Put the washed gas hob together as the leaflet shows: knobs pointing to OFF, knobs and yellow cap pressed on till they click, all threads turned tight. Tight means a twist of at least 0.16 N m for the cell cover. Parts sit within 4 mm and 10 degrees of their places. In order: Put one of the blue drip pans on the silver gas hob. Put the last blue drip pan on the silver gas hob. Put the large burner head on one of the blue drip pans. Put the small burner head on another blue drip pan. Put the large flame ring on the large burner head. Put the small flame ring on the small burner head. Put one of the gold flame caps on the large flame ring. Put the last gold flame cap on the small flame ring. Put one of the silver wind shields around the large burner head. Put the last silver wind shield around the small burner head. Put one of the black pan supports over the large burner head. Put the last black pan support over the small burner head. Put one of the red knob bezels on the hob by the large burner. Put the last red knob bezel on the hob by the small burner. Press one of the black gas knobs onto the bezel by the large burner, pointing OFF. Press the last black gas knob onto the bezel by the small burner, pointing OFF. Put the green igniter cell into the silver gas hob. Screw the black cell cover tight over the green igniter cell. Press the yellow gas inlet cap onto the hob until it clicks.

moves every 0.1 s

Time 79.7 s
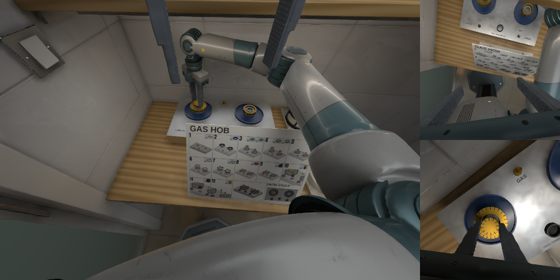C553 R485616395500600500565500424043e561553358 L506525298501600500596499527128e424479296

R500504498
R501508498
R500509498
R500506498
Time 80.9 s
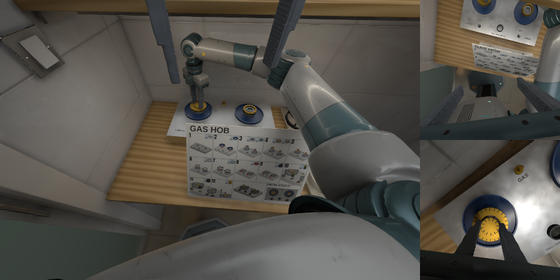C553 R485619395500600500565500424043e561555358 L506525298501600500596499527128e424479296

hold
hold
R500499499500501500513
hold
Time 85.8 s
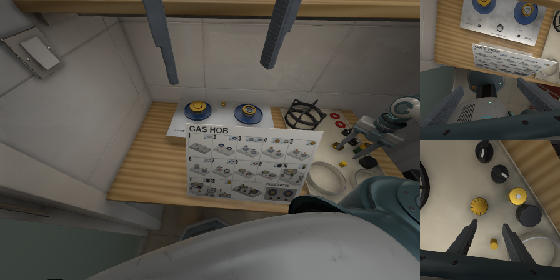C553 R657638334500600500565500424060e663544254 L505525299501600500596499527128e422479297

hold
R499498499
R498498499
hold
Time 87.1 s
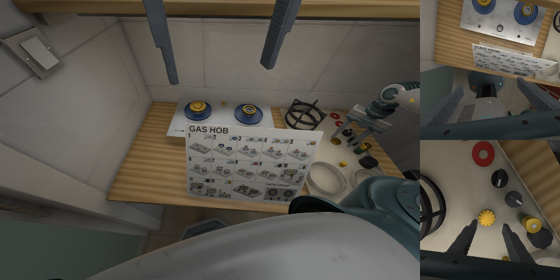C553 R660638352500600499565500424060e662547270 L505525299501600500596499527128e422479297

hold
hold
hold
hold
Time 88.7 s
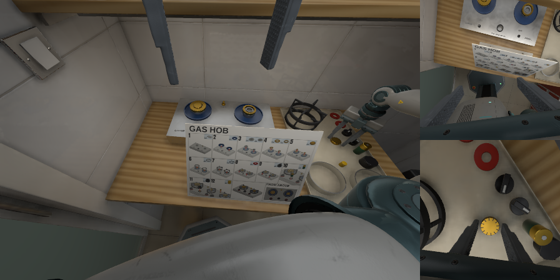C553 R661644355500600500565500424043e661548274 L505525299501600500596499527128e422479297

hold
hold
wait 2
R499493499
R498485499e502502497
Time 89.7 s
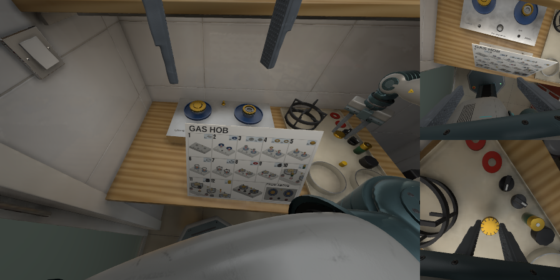C553 R656629356500600500565500424043e661548272 L505525299501600500596499527128e422479297

R457444511
R452447513
R447457515
R441468516
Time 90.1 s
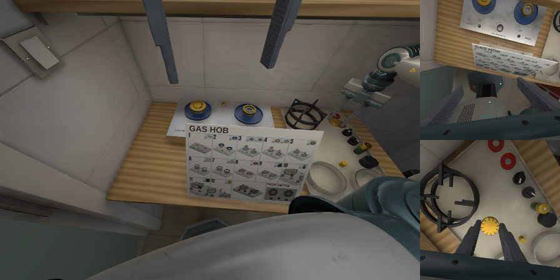C553 R640614361500600500565500424043e660548277 L505525299501600500596499527128e422479297

R436480518
R432489519
R430495520
R430498520
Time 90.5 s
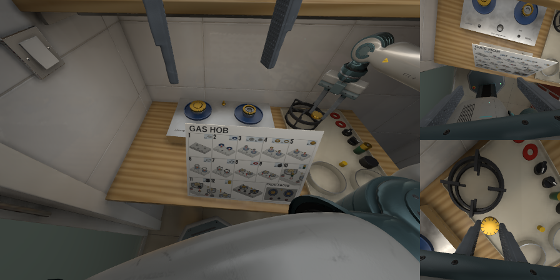C553 R619610368501600500565499424043e656549290 L505525299501600500596499527128e422479297

R430499520e478504549
R430500520e475503550
R429500519e472503550
R429501519e469503550
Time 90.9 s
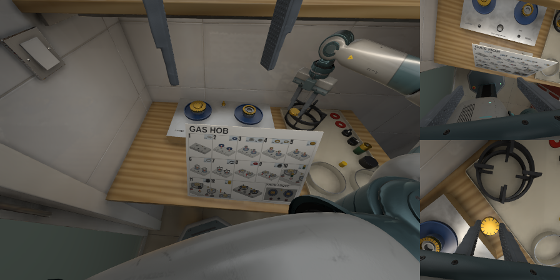C553 R597611374500600499565499424043e649551305 L505525299501600500596499527128e423479297

R429501519
R430501520
R430501520
R430502520
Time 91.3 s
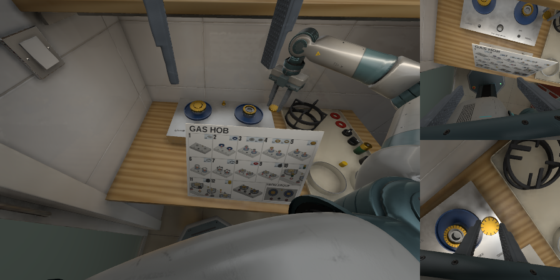C553 R574612381500600499565499424043e637552322 L506525299501600500596499527128e423479297

R433506518
R438510517
R450511513
R464509509
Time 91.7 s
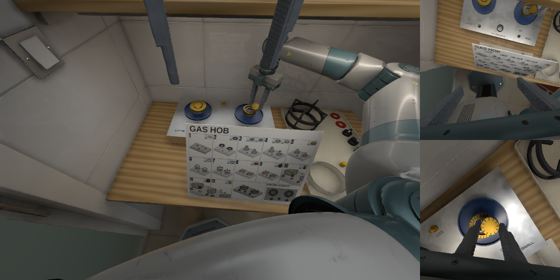C553 R556615387500600499565499424043e624554335 L506525298501600500596499527128e423479296

R479505504
R490502501
hold
hold
hold
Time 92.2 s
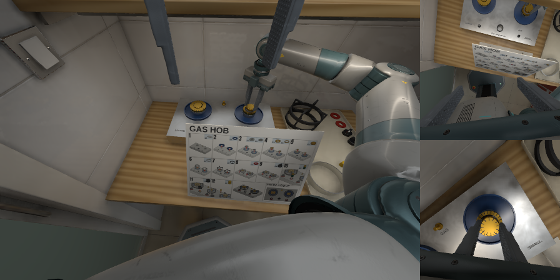C553 R552616388500600500565500424043e620555337 L506525298501600500596499527128e423479297

R498501499
R498504499
R498507499e497501502
R499508499e497501502
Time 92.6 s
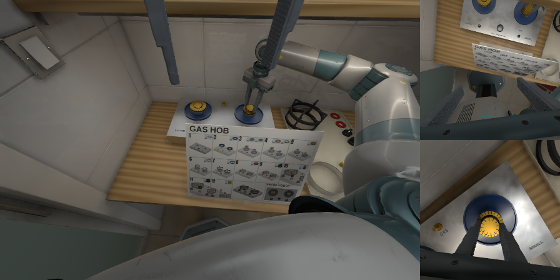C553 R552618388500600500565500424043e620556337 L506525298501600500596499527128e423479297

R499506499
hold
hold
hold
hold
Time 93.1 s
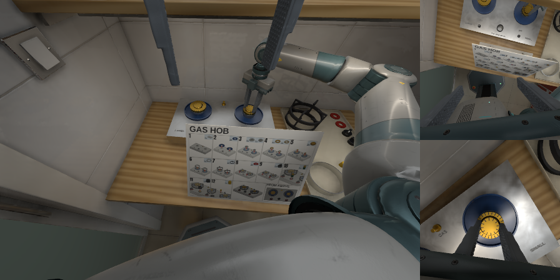C553 R551620388500600500565500424043e620556337 L506525298501600500596499527128e423479297

R500499499500499500513
hold
hold
hold
R499496499
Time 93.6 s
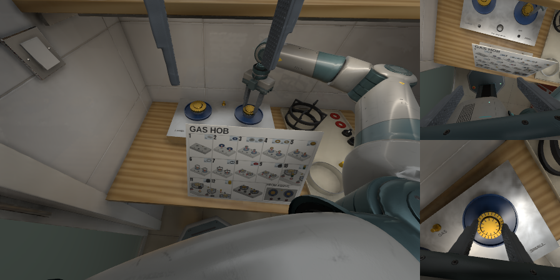C553 R552620388500600500565500424056e620556337 L506525298501600500596499527128e423479297

R499491498
R505484495
R516475489
R532476481
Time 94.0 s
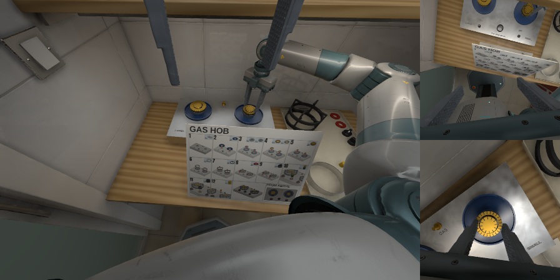C553 R553616387500600500565500424056e621555336 L506525298501600500596499527128e423479297

R548484474
R559496469500500500536
R564504467
R565510466
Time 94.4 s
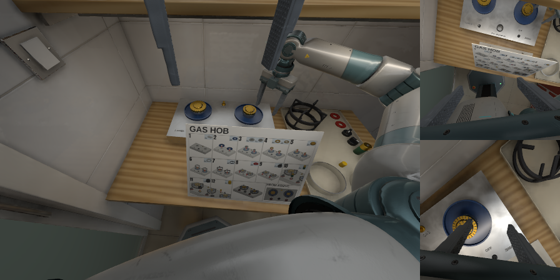C553 R570613379500600500565500424092e635553324 L506525298501600500596499527128e423479297

R564512465
R563514463
R561514460
R558515455
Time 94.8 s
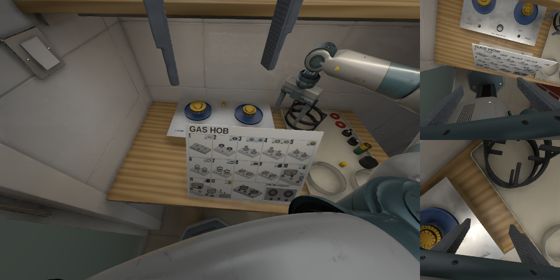C553 R591618367500600500565500424092e649553305 L506525299501600500596499527128e423479297

R555515451500501499500
R550515446
R545514442e525489432
R538514438e521490430
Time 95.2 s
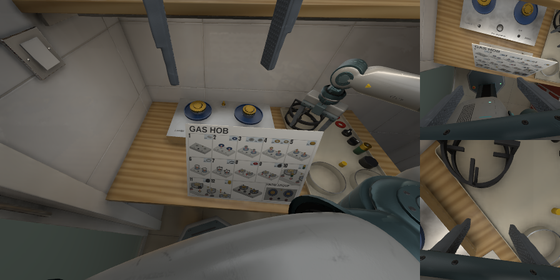C553 R608623351500600501565500424092e659549283 L505525299501600500596499527128e422479297

R532514435
R526515432
R521515429
R516514429e503485432
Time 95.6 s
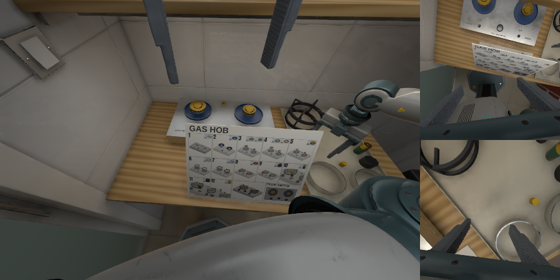C553 R617628330501600501565500424092e663545260 L505525299501600500596499527128e422479297

R512514431e500487433
R507512439
R504509452
R502505467
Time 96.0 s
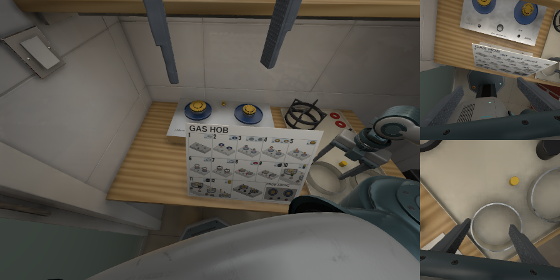C553 R621632310501600501565500424092e663541240 L505525299501600500596499527128e422479298

hold
R500501492
hold
hold
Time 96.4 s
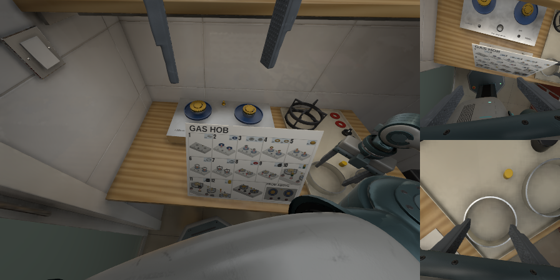C553 R621633306500600500565500424092e662539236 L505525299501600500596499527128e423479297

hold
hold
Re501508497
Re501516495
R500499499e501521493
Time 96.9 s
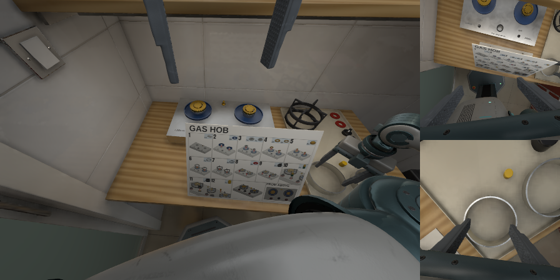C553 R621633306500600500565500424092e662541236 L505525299501600500596499527128e423479297

Re500525495
Re500525495
Re500526495 Le501501501
Re499522496
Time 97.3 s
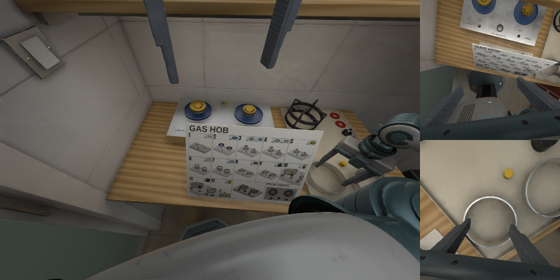C553 R621633306500600500565500424092e662549234 L505525299501600500596499527128e422479297

hold
hold
hold
hold
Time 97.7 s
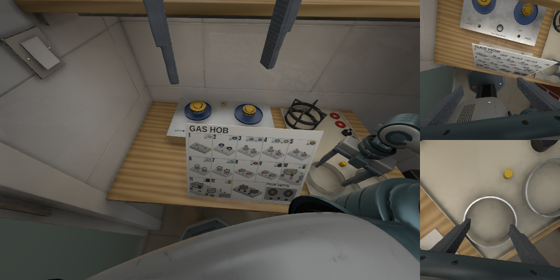C553 R621634306500600500565500424092e662553233 L505525299501600500596499527128e422479298

R499511499
R500521499e500504506
R500524499
R500519499
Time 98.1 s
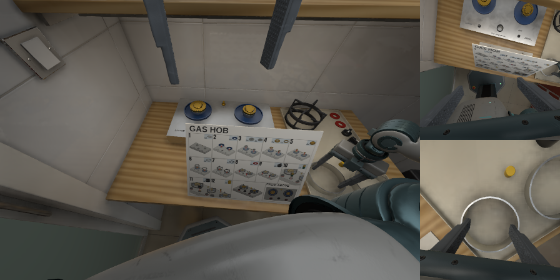C553 R621640306500600500565500424092e662554234 L505525299501600500596499527128e422479298

R499511499
R499505498500500500520
R499502499
hold
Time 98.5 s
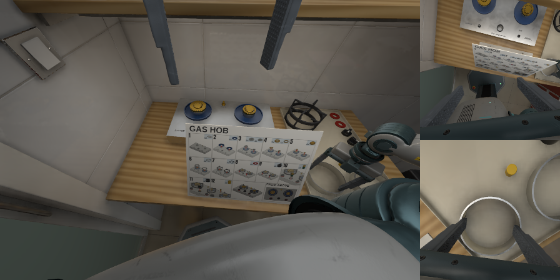C553 R621642306500600500565500424110e662554235 L505525299501600500596499527128e423479298

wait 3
R500494499
R500487501
R500474511
R500465524e503500519
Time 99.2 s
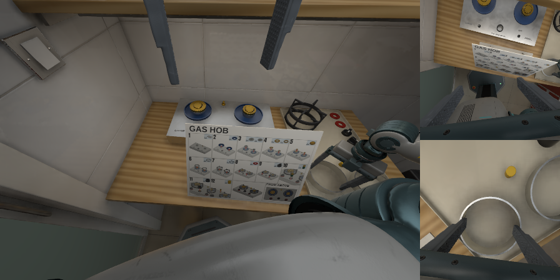C553 R621639307500600500565500424110e662553235 L505525299501600500596499527128e422479298

R499465542e504503540
R497470557
R492475566
R487478569
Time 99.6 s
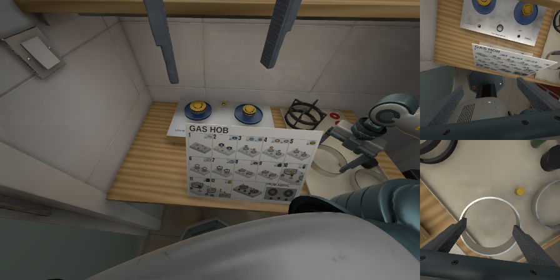C553 R621629323500600500565500424110e664553250 L505525299501600500596499527128e422479298

R479480567
R471480564
R460481558
R452481552
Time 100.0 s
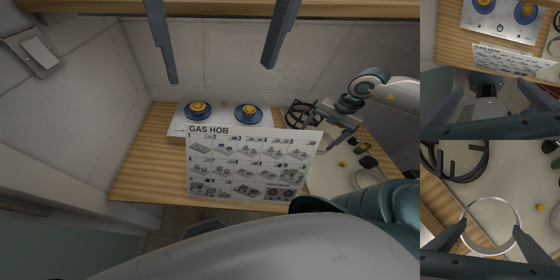C553 R613623344500600499565499424110e661551275 L505525299501600500596499527128e422479297

R444481544
R438481537
R434481529
R431481523e468490562 Le503501501
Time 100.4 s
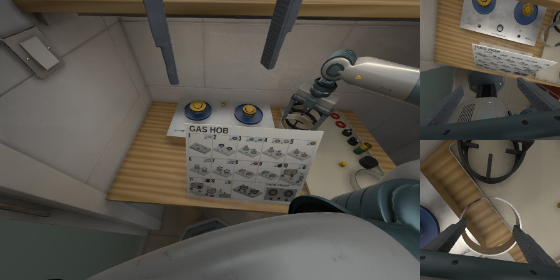C553 R594617357501600499565499424110e653549297 L505525299501600500596499527128e423479297

R429481518e466488559
R429481516e461485558
R428483514e459488556
R427486513e454488555
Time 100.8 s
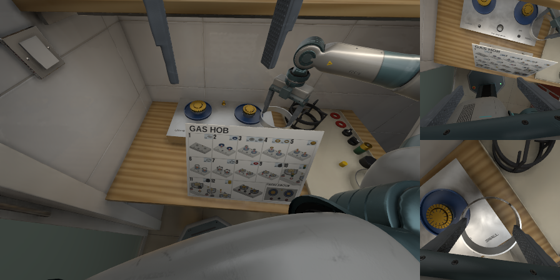C553 R572611364501600500565499424110e641545316 L506525299501600500596499527128e423479297

R427489513
R426493514
R427495516
R427497518
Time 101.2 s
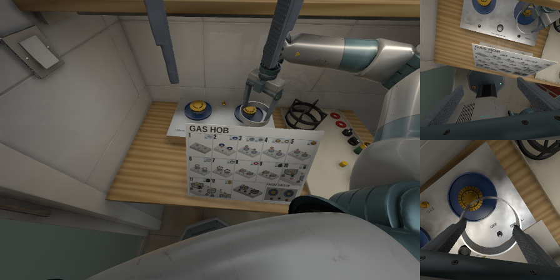C553 R548609369501600499565499424110e625542333 L506525299501600500596499527128e423479297

R428498520
R428498522
R429498525e433496535
R430497527e434495530
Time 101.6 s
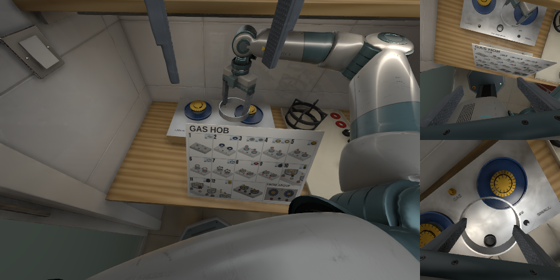C553 R526609376501600499565499424110e604541346 L506525298501600500596499527128e423479297

R431497530
R432497531
R433499532
R434502531
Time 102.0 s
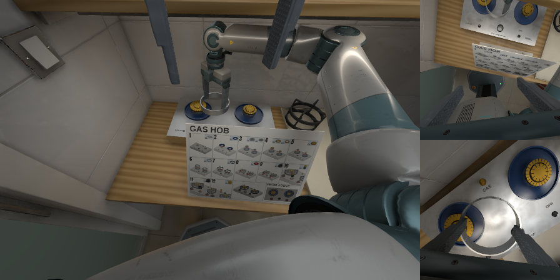C553 R504608386501600499565499424110e582540355 L506525298501600500596499527128e424479297

R440514528
R449525522
R466531515
R482528508
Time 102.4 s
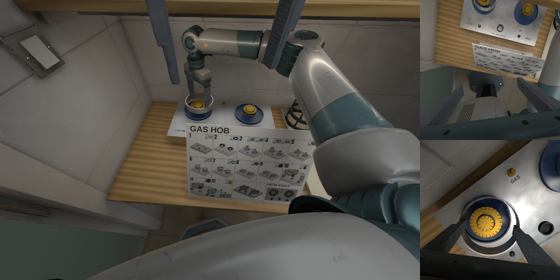C553 R486615394501600499565498424110e563544358 L506525298501600500596499527128e424479296

R493519503
hold
hold
R500500499
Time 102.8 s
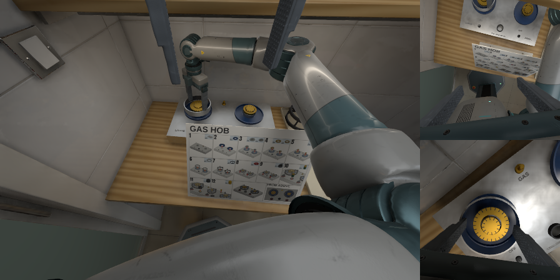C553 R484620395501600500565499424110e560547358 L506525298501600500596499527128e424479296

hold
hold
hold
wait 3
R501502498
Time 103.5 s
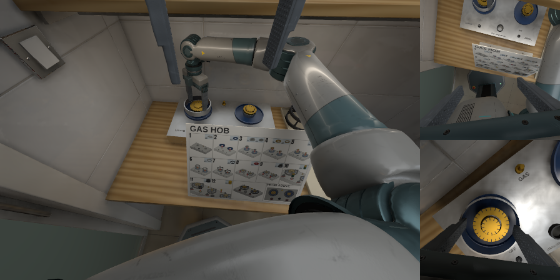C553 R485620395500600500565500424110e561547358 L506525298501600500596499527128e424479296

R502506498
R502509498
R501509498
R500508498
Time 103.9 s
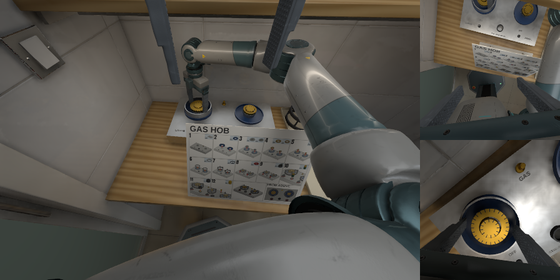C553 R485623395500600500565500424110e561549358 L506525298501600500596499527128e424479296

R499508499
hold
hold
R500500499
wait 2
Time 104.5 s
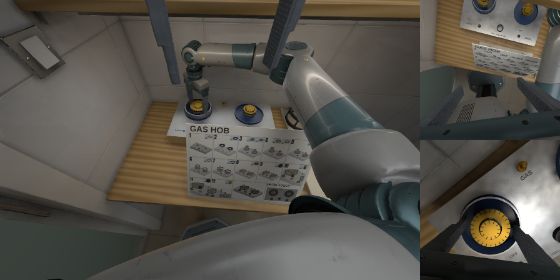C553 R485625395500600500565500424110e561550358 L506525298501600500596499527128e424479297

R500500498500500500490
hold
hold
hold
